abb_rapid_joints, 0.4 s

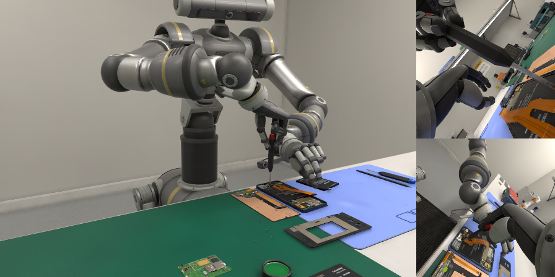R joints 100 46 -76 87 112 -66 -58, 672 -138 112, 4 7 -100, 0 100 7, 3, tips 13 32 104, 21 47 106, 5 47 106, -8 36 48, -18 34 44. L joints 79 11 -81 77 -42 -46 83, 781 -106 55, 82 -10 -57, -48 43 -77, 19, tips 13 -24 104, 20 -55 105, 6 -55 105, -8 -34 56, -18 -32 50. Torso joints 163. Camera 1250 -618 298, -86 46 -23, 48 88 0
T_ROB_R: MoveAbsJ [99.6,46.4,-75.6,86.7,111.5,-66.3,-58.3], vmax, fine, tool0;
T_ROB_R: g_MoveTo 2.6;
T_ROB_R: Set_thumb [13.0,31.6,104.4];
T_ROB_R: Set_index [20.8,47.1,106.1];
T_ROB_R: Set_middle [5.0,46.5,105.7];
T_ROB_R: Set_ring [-8.4,35.6,48.5];
T_ROB_R: Set_little [-18.4,34.2,43.9];
T_ROB_L: MoveAbsJ [78.8,10.7,-81.4,76.6,-42.4,-46.3,82.7], vmax, fine, tool0;
T_ROB_L: g_MoveTo 18.7;
T_ROB_L: Set_thumb [12.8,-23.6,104.4];
T_ROB_L: Set_index [19.8,-55.3,105.2];
T_ROB_L: Set_middle [5.8,-54.6,105.4];
T_ROB_L: Set_ring [-8.4,-33.7,55.6];
T_ROB_L: Set_little [-18.4,-32.5,50.5];
Set_torso [163.5];

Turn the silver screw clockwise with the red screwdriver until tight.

T_ROB_R: MoveAbsJ [99.2,49.4,-76.2,92.2,106.6,-59.5,-46.9], vmax, fine, tool0;
T_ROB_R: g_MoveTo 0.2;
T_ROB_R: Set_thumb [13.4,38.8,101.9];
T_ROB_R: Set_index [18.7,42.1,104.5];
T_ROB_R: Set_middle [5.0,43.1,104.2];
T_ROB_R: Set_ring [-8.5,34.8,49.2];
T_ROB_R: Set_little [-18.0,34.3,44.6];
T_ROB_L: g_MoveTo 18.9;
T_ROB_L: Set_thumb [13.1,-22.8,104.4];
T_ROB_L: Set_index [20.5,-55.2,105.0];
T_ROB_L: Set_middle [5.8,-54.7,105.4];
T_ROB_L: Set_ring [-8.4,-33.8,55.1];
T_ROB_L: Set_little [-18.2,-32.4,50.5];
